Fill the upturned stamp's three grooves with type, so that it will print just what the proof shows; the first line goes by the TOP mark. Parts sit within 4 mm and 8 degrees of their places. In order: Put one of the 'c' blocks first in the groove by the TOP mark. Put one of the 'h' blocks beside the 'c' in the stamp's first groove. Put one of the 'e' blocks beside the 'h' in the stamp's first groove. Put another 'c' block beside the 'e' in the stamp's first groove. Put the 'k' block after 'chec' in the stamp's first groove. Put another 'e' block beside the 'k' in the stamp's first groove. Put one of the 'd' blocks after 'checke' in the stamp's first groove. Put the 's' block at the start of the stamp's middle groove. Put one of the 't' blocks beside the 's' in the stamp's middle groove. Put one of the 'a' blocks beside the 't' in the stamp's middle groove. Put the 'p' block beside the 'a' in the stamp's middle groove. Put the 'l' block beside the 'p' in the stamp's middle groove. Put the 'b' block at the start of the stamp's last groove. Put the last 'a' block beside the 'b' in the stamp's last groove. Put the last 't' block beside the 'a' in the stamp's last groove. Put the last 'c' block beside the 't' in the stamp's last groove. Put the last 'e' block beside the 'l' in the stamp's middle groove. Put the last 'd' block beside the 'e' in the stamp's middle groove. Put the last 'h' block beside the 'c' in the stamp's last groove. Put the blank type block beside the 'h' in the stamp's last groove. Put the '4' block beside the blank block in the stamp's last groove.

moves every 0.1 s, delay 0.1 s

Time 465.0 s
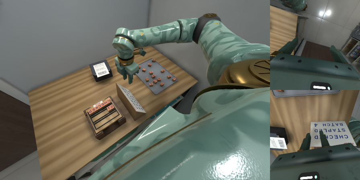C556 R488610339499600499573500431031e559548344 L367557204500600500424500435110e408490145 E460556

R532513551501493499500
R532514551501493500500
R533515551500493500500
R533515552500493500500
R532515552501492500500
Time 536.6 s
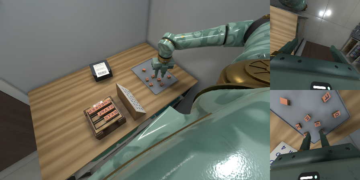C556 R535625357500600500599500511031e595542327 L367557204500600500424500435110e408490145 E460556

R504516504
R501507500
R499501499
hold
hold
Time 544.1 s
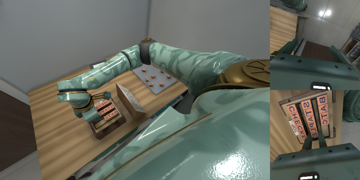C556 R451620289499600500559501419021e509563334 L367557204500600500424500435110e407490146 E460556

hold
hold
hold
hold
hold
R500493499
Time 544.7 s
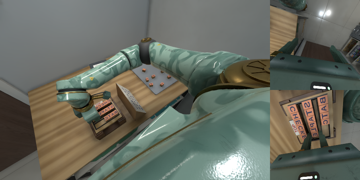C556 R451620289500600500559500419026e509563333 L367557204500600500424500435110e408490145 E460556

R501487500
R505484503500498500500
R512485508500496500505
R525485519499491500500
R538487528499486500500
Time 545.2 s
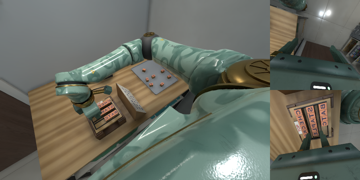C556 R455613292500600500562500422031e511559336 L367557204500600500424500435110e408490146 E460556

R547490534500483500500
R550492536500481500500
R550495537500481499500
R550498537500481499500
R551500537500481499500
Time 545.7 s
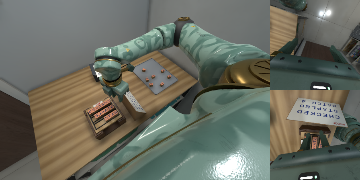C556 R479609311500600500584500445031e540551345 L367557204500600500424500435110e408490145 E460556

R550500537500481500500
R550504537500481500500
R550509537501481499500
R550512537501481499500
R550513537500481500500
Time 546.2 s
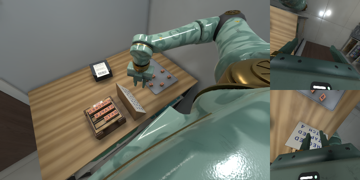C556 R505611330500600500597500477031e574544340 L367557204500600500424500435110e408490145 E460556

R550513537500482500500
R550514537501482500500
R550515537501481499500
R550515537501481499500
R549515537501481500500
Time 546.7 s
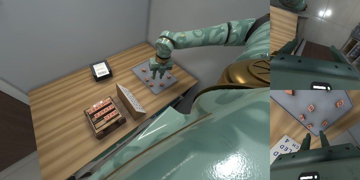C556 R531619350500600499599500511031e595541327 L367557204500600500424500435110e408490145 E460556

R548515536501481500500
R542516532501484500500
R534517526500487500500
R521518516500491500500
R511518508501495499500
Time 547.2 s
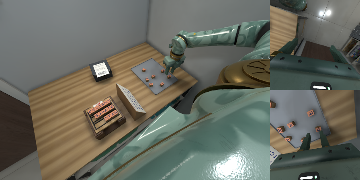C556 R553628367499600499592501538031e600540322 L367557204500600500424500435110e408490145 E460556

R504512503
hold
hold
hold
hold
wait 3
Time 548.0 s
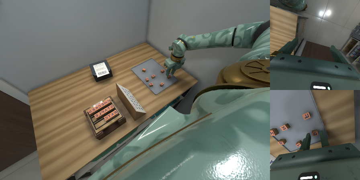C556 R554632368500600500591500541031e599541323 L367557204500600500424500435110e408490145 E460556

R499503500
R499507499
R500510499
R501510499
R501508500
R500506500
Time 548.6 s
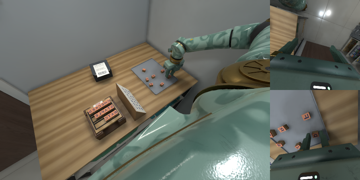C556 R554636368500600500591500541031e598542325 L367557204500600500424500435110e408490145 E460556

hold
hold
hold
R500500500500500500469
R500500500
